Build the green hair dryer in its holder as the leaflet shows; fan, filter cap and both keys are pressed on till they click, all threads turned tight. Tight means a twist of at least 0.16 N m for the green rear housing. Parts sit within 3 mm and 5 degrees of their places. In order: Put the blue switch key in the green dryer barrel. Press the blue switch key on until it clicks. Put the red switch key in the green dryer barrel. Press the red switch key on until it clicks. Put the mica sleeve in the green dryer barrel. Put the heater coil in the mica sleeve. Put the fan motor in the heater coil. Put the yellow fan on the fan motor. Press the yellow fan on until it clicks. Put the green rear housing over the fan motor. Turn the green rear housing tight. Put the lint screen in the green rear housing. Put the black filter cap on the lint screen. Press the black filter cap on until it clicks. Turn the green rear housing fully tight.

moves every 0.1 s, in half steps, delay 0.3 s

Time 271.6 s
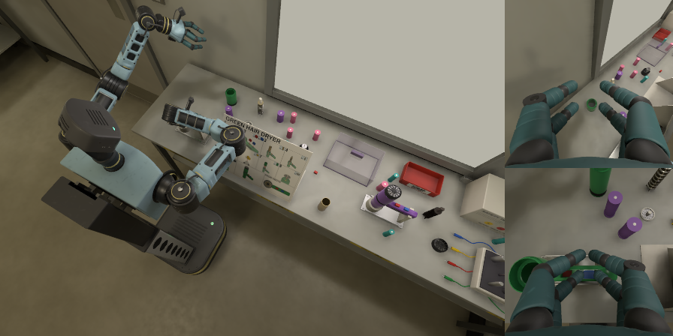C566 R428761440526585546588500452007t519487629i519510627m481515631r481485631e479707375 L444689492577560522528500404029t519523631i519477631m481477631r481523631e354704443

Rt500495501r500495500
Rt500498500i500503501
hold
Rt500501500
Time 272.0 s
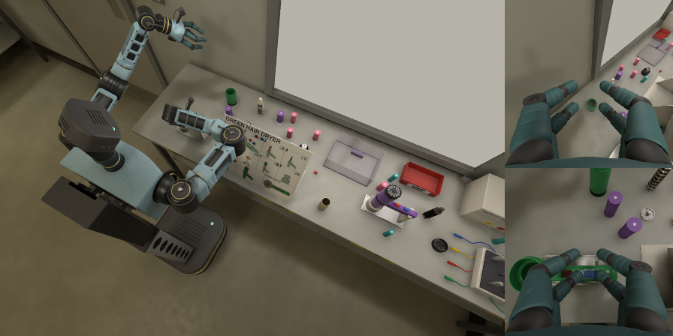C566 R428761441526585546588500452025t519479631i519520630m481518631r481482631e479707375 L444689492577560522528500404029t519523631i519477631m481477631r481523631e354704443

Ri500499500
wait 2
R500486500t500501500i500499500
R500474500t500505500i500495500m500496500r500505500
R500474500t500505500
Rt500505500m500496500r500505500
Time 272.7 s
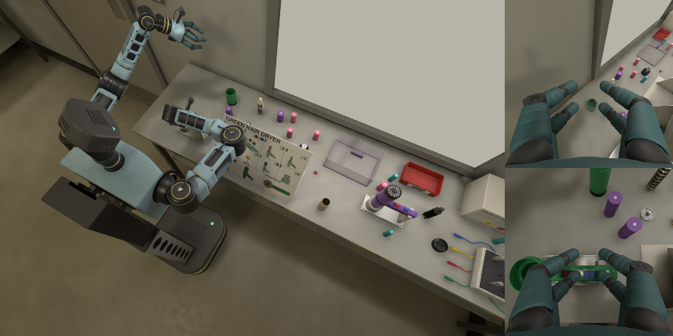C566 R428761441526585546588500452026t519479631i519521631m481520631r481479631e479707375 L444689492577560522528500404029t519523631i519477631m481477631r481523631e354704443

Rt500505500i500495500m500496500r500505500
Rt500505500i500495500m500496500r500505500
Rt500505500m500496500r500505500
Rt500505500i500495500m500496500r500505500
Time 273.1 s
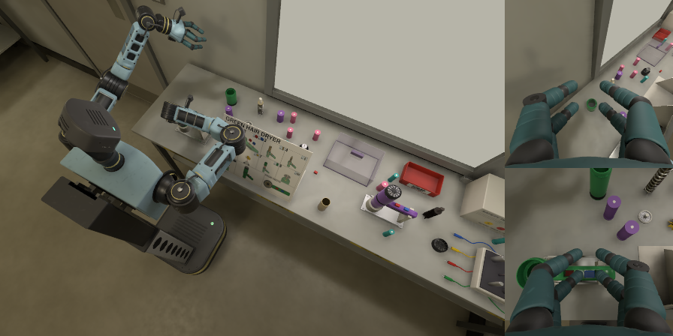C566 R428758441526585546588500452017t519484631i519517631m481517631r481484631e479706376 L444689492577560522528500404029t519523631i519477631m481477631r481523631e354704443

Rt500505500i500495500m500496500r500505500
Rt500505500m500496500r500505500
Rt500505500i500495500m500496500r500505500
R500500497i500495500m500496500r500505500
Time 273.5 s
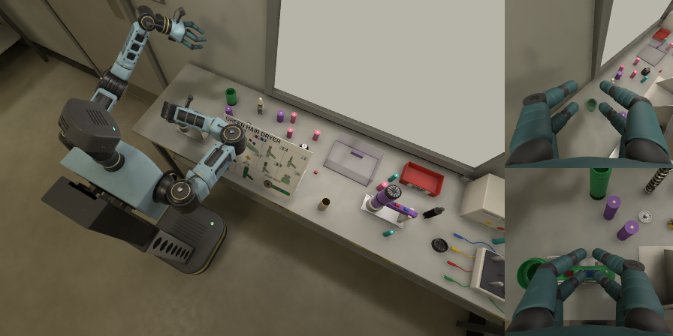C566 R428758441526585546588500452005t519490631i519512631m481512631r481489631e479705376 L444689492577560522528500404029t519523631i519477631m481477631r481523631e354704443

R500506497i500495500m500496500r500503500
R500516497i500498499m500499500r500501499
R500522497t500505498i500494497m500495498r500506497
R500524497i500494497
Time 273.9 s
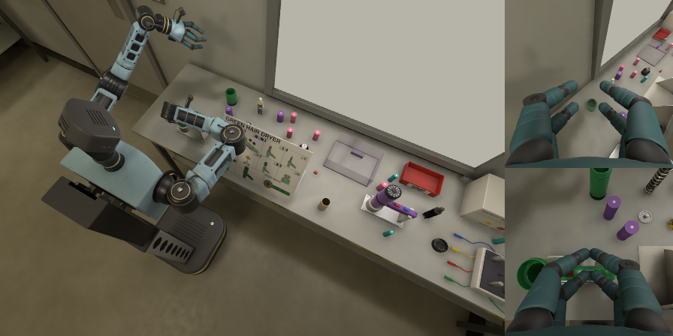C566 R428758441526585546588500452000t519494632i519508632m481509631r481494631e479705376 L444689492577560522528500404029t519523631i519477631m481477631r481523631e354704443

R500524497m500495498r500506498
R500522497500498500500
hold
hold
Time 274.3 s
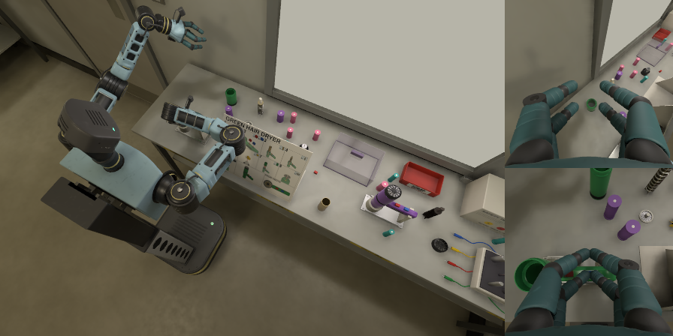C566 R428759441526585547587500452000t519495632i519507631m481509631r481495631e479706376 L444689491577560522528500404029t519523631i519477631m481477631r481523631e354704443

hold
R501500496t500504498
R502476494t500503498i500495498
R509450482t500497499i500501499m500500499r500499500
R520428462503500500500t500487500i500511500m500510501r500488501
